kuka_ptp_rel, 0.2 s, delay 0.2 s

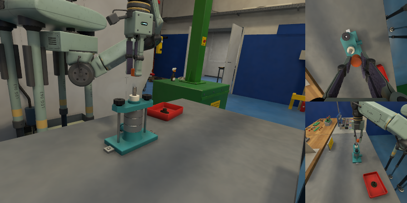R joints -42 120 65 100 54 106 53, 614 -132 229, -1 0 -100, -83 56 1, 26. Torso joints 605. Base. Camera 899 -559 273, -44 86 -27, 88 47 7

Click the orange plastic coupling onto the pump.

PTP_REL {A1 0.43, A2 0.03, A3 0.79, A4 0.07, A5 0.42, A6 -0.67, A7 -1.25}
GRIP(1.7)
